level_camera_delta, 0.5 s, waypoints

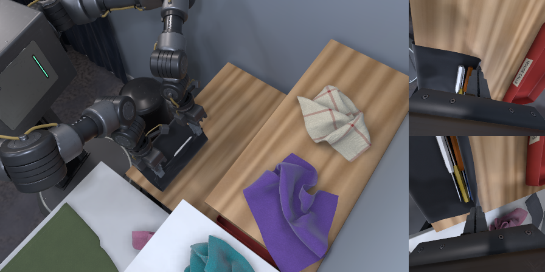R -167 969 387, 27 94 -21, 75 -34 -57, 2. L -50 970 533, 27 94 -20, 75 -34 -57, 2. Base. Camera 1842, -2 88 47, 100 3 0

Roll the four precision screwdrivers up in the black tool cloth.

R500500500500500500501 L500500500500500500501 B500500500
